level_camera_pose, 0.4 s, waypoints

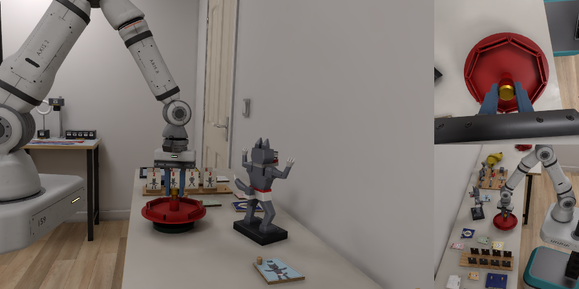R -109 252 839, 0 100 0, -100 0 1, 27. Camera 351, 1 13 99, 100 -5 0
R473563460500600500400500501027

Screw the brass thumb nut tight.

R473563460500600500442500581014
